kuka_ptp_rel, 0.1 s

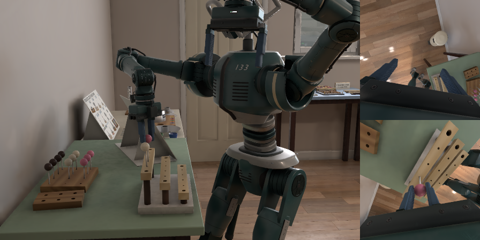R joints 106 38 -104 115 -80 78 -25, 396 -117 223, 0 5 -100, -99 -16 0, 28. L joints 152 50 -124 84 -65 103 -129, 451 352 508, 20 8 -98, 42 -91 1, 110. Torso joints 436. Base. Camera 1102 1010 567, -59 -78 -21, -80 60 -2

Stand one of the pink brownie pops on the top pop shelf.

R: PTP_REL {A1 -0.11, A2 -0.01, A3 -0.07, A4 0.03, A5 -0.15, A6 -0.11, A7 0.05}
R: GRIP(27.1)
